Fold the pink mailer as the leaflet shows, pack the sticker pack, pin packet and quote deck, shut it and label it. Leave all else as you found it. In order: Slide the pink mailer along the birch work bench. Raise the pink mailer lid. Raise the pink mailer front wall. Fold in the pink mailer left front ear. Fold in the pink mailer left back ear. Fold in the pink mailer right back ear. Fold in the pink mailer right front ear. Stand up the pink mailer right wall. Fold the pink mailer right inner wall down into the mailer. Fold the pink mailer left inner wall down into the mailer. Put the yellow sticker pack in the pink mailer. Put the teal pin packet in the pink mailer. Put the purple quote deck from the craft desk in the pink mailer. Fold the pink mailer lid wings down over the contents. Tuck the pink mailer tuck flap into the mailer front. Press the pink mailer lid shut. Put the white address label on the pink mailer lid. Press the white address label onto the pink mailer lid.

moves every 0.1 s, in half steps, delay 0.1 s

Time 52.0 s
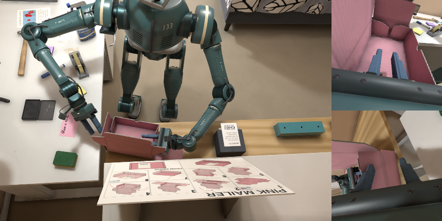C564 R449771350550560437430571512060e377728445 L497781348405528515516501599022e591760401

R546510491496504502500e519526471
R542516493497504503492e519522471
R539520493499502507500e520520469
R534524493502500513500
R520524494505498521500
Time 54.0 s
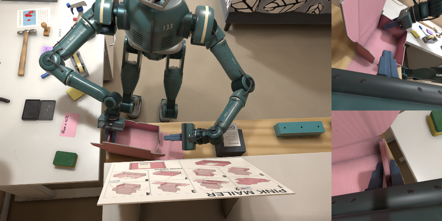C564 R461787345491582443401501516015e400733413 L525765344411544507494473596000e610747405

R490496502501500501493 L572504496535464483500
R493494502501500501493 L549508497534456493500
R496492499501500501494 L540514498532452497500
R499490499501500501495 L540518501532452497500e538476541
R500490500500500500495 L540520501532452497500
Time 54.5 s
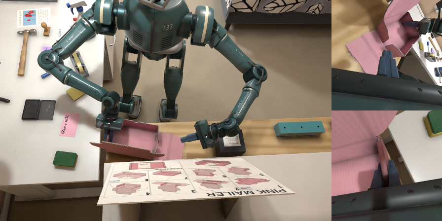C564 R459785345491582444401501516010e399732414 L542767343417555489456447572000e622738414

R500492500500500500495 L540520501531452496500
R500492500 L540524504532452497500
R500494500 L540524504532454497500
L538522505530458497500
L533518503524464498500
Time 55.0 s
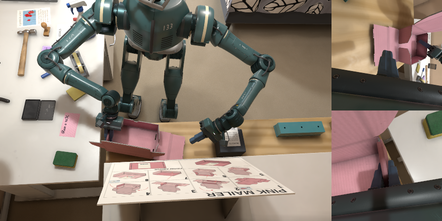C564 R459783345491582444401500516009e399731413 L553773344428564472430434527000e630732423

L517512502514478497500
L504504501
hold
hold
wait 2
R500500503
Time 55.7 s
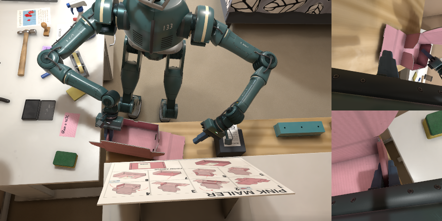C564 R459784345491582444401500516009e399731413 L556775344434568468426434512000e632730426

R500498503 L501500501
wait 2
R501500501
hold
R500504500
R500512500
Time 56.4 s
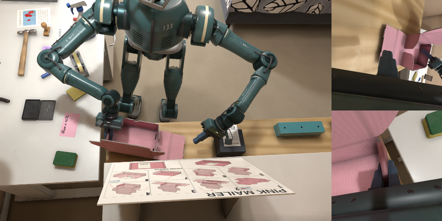C564 R459783346491582444401500516009e399731413 L556775344434568468426433512000e632730426

R500520500
R500522500
R500520500
R500520500
R499522501
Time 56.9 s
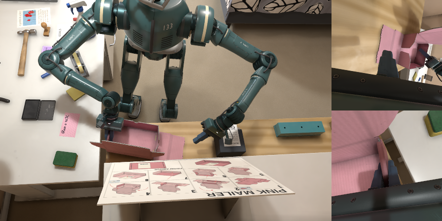C564 R459787345491582443401501516009e399733414 L556775345434568468426434512000e632730426

L499502499501500501500
hold
hold
R500530503501500501509
R500536503
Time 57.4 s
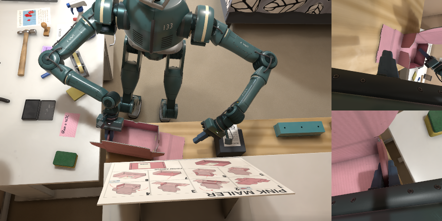C564 R459787345491582443401501516009e399733414 L556775345433567469427433512000e632730426

R499536501
R500536500
hold
hold
R499532499
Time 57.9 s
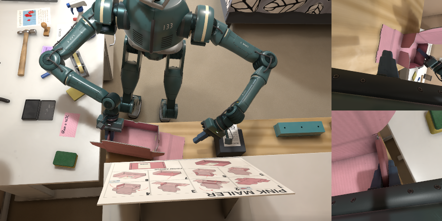C564 R459789346491583445401500516010e400734413 L556775345433567469427433512000e632730426

hold
hold
R499540499
R499546499
R499546499
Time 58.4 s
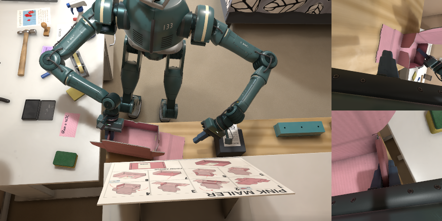C564 R459789346491584446401500516010e400734413 L556775345433567468427433512000e632730426

hold
hold
R497544497492500500509
hold
hold
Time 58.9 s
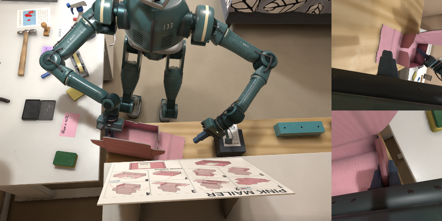C564 R460790346492585447401501516010e400734413 L556775345433567468427433512000e632730426

hold
hold
R497528497489500503490
R497514497e497502503
R496500496
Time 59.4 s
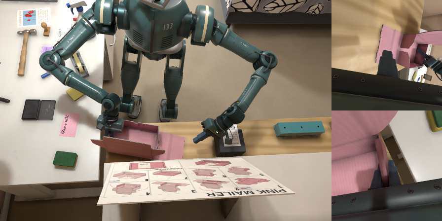C564 R460790346492585448401501516009e400734413 L556775345433567469427433512000e632730426

R496490496489498500500
R496488496493498493500
R497490500495500487500
R497492500496500483500
R497496500498500482500 L497504500
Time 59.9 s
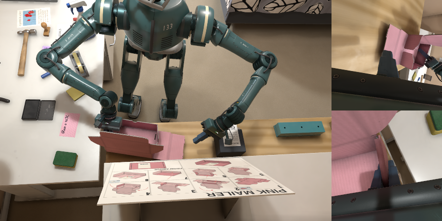C564 R459787346497582442401507515009e397733416 L556775344433567469427433512000e632730426

R497500500498500482500 L486520501
R497500500498500482500 L473536503500498500500
R497500500498500482500 L465536503
R499500501498500485500 L462526506
R499500501498500490500 L462518506
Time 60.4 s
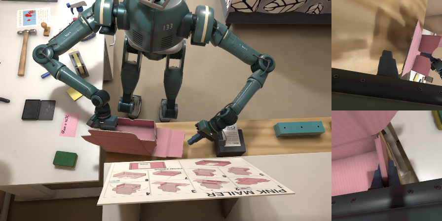C564 R458787346511580440404524515009e392734422 L550781345434568468427433511000e630732424

R500500500500500497500 L466510504500500500510
R501502499502500507500 L476496502
R503504500502500515500 L484482496499498499527
R503504500502500518500 L477472490496496502500
R503504500502500518500 L462466482495494506540
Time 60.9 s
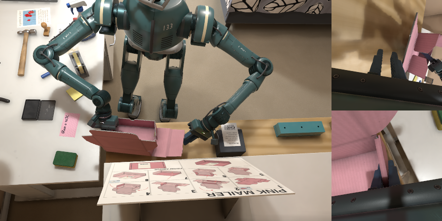C564 R458787346507581441403519515009e392734421 L543780345434567467426433511023e628734420

R504504498502500518500 L450466478493494507532
R504504498502500521500 L441472481492492506500
R504504501502498521500 L436482484492492506500e473504464
R507504501502496518500e520490478 L434492486495494506500
R504502501500496511500 L437498488494494503500
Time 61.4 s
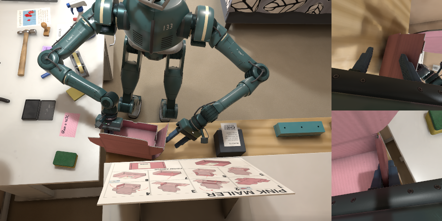C564 R459788346492582443401502517009e398734415 L528773340433561458429430511059e623735413

L442502492496494502500
L446508499494496500500
L453516503494496497500
L461520504497498494500
L465524506498500490493
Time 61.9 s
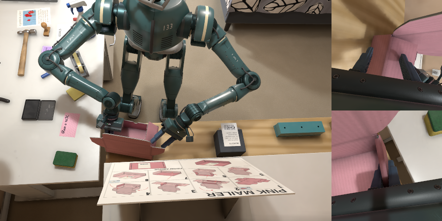C564 R459788346490582444401499516009e400733413 L513775339435559452429431511059e614740405

R503500500499498501500 L475526504498500479500
L487524499496500469500
L496520496496500463500
R503500497497498500511 L500520494496500461490e462484468
R501496499 L501518493494500459500e462480468
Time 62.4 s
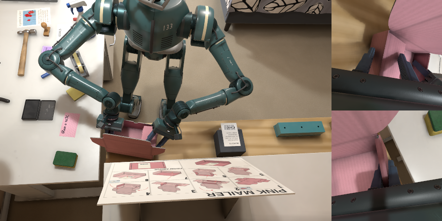C564 R459788346490582444401499516010e400733413 L508780339451571450414450513049e605742399

R500494500499500499518 L498514493494502462500e458482469
R497492500 L503516494496500463500e458484472
R499494499499500499500 L507518493494500465487
R499494499 L510524493496500469500
R500490500 L510530493497498473500
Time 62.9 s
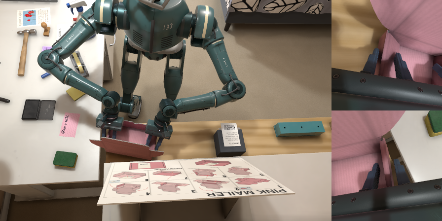C564 R459786346491582443401500515032e399732414 L508783338477580445403482516031e594737391

R500472503 L508534494498498476500
R500450508 L511530494499500477492
R495432517 L511520497499500486500
R487426523 L513514498500500494490
R469436531 L514512497501500496490
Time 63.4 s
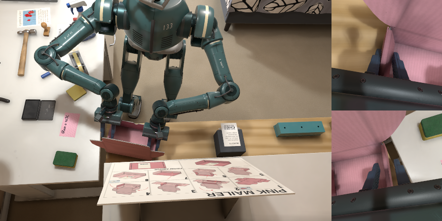C564 R458774349492582443401500515032e397728414 L509788337490581443401499516025e587737388

R456450539 L515508498501498496490
R456464536 L514504499503498494490
R467474527 L513502498503500494490
R482488513 L510498498501500496490
R494496503 L506494500501498496491
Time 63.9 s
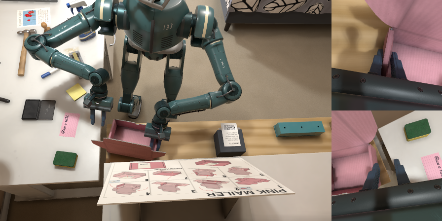C564 R449762358492582443401500515032e388722424 L512788336489582443401498516018e589737389

L503492500501500496492
L501492499500500497493
L500494500500500497494
L500494500500500497494
L500496500499500499495
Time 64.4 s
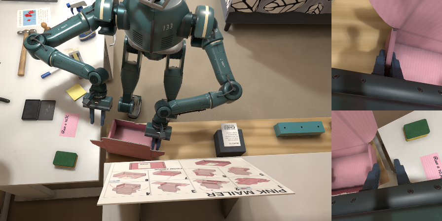C564 R449762358492582443401500515032e387721425 L512786336491582444401500516010e590736389

L500498500500500500495
L500500500500500500495
hold
hold
L500508500
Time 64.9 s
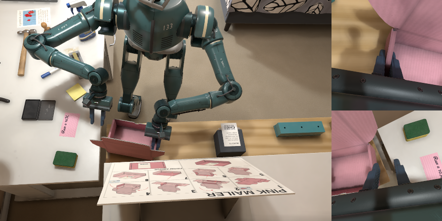C564 R449762358491582443401500515032e387721425 L512785336492582443401500516009e589735388

L500518500
L500522500
L501522501
L500528500
L500534500
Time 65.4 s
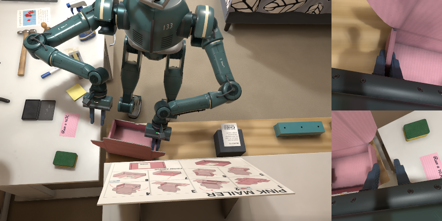C564 R449762358492582443401500515032e387721425 L512787336491582443401500516009e589736389

hold
hold
L501536501501500501509
L501542501
L501534499
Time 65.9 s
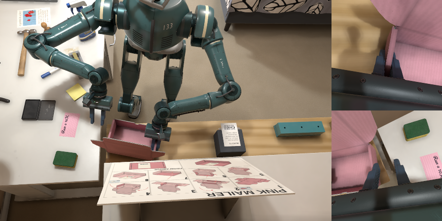C564 R449762358492582443401500515032e387721425 L512789336491583444401499516010e589737389

L501536499
L500540497
hold
hold
hold
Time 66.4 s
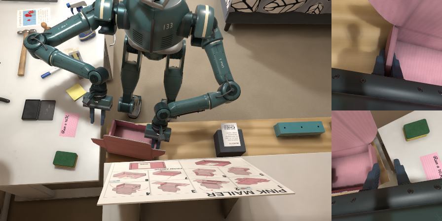C564 R449762358491582443401500515032e387721425 L512790337491584446401500516010e589738389

L500526497493502499514
L498514496493504499522
L500502497
L504484496e510490501
L504456504e514478499
L506428511494500503540e520466499
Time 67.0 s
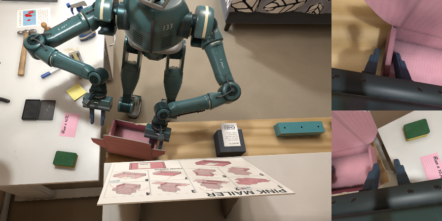C564 R448762358491582443401500515032e387722425 L512789337491584446402500518032e589736389

L525416515497498500540
L552420515500494500540
L588448508501488501536
L620478494501482501500
L631496473504468501500
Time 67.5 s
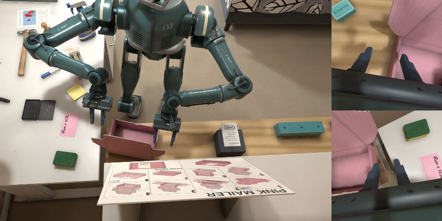C564 R448762358492582443401500515032e387721425 L524770340492582444401500513068e600727392

L627502454506454503500
L619506436506440503500e513492509
L614510423509432502500e491492492
L606512421509428502500e475494480
Re500494500 L600514424506428503500e462502473
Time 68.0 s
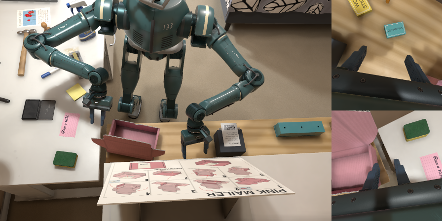C564 R449762358491582443401500515032e387721425 L558770326516586451406498466086e610726398

L595528427506436503500e454508471
L589544430504446501500
L573546442503458500500
L551534457501468501500
L525518476500482500500
